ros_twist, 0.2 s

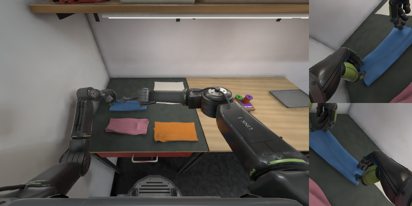R 579 91 868, 10 2 -100, 97 24 10, 18, tips 15 30 124, 21 62 125, 4 64 125, -12 63 121, -28 65 109. L 587 279 868, 9 -2 -100, -97 24 -9, 17, tips 16 -31 124, 21 -63 125, 4 -62 125, -12 -63 122, -28 -65 109. Base. Head 0 49. Camera 102 2 1414, 66 0 -75, 0 -100 0

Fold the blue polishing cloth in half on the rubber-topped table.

right_twist: {linear: {x: -0.002, y: 0.006, z: -0.036}, angular: {x: 0.02, y: -0.07, z: -0.01}}
right_gripper: {position: 0.015}
right_thumb: {thumb_x: 0.000, thumb_y: 0.011, thumb_z: -0.001}
right_index: {index_x: 0.000, index_y: -0.012, index_z: 0.000}
right_middle: {middle_x: 0.000, middle_y: -0.014, middle_z: 0.000}
right_ring: {ring_x: 0.000, ring_y: 0.000, ring_z: 0.000}
right_little: {little_x: 0.000, little_y: 0.000, little_z: 0.000}
left_twist: {linear: {x: 0.001, y: 0.000, z: -0.035}, angular: {x: 0.00, y: 0.00, z: 0.00}}
left_gripper: {position: 0.011}
left_thumb: {thumb_x: 0.001, thumb_y: -0.032, thumb_z: -0.010}
left_index: {index_x: 0.000, index_y: 0.007, index_z: -0.005}
left_middle: {middle_x: 0.000, middle_y: 0.009, middle_z: -0.005}
left_ring: {ring_x: 0.000, ring_y: 0.000, ring_z: 0.000}
left_little: {little_x: 0.000, little_y: 0.000, little_z: 0.000}
cmd_vel: {linear: {x: 0.000, y: 0.000}, angular: {z: 0.00}}
head: {pan: 0.00, tilt: 0.00}
